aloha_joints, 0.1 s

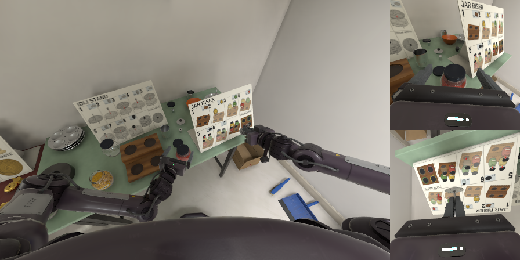R joints 42 86 -77 125 4 -28 81, 519 -278 981, 84 18 -52, -21 98 0, 3. L joints 44 41 -116 112 69 -37 -142, 452 53 906, 91 -30 -30, -31 -95 1, 110. Torso joints 778. Base. Head -3 52. Camera 129 -5 1483, 62 -3 -78, -5 -100 0
[0.760, 0.708, -2.021, 1.963, 1.202, -0.644, -2.483, 1.00, 0.729, 1.509, -1.342, 2.186, 0.066, -0.494, 1.405, 0.03, 0.778, 0.000, 0.000, 0.000, -0.049, 0.899]

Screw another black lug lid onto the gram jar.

[0.860, 0.775, -1.963, 2.026, 0.954, -0.789, -2.294, 0.76, 0.728, 1.507, -1.343, 2.184, 0.068, -0.495, 1.403, 0.00, 0.779, 0.000, 0.000, 0.000, -0.049, 0.899]
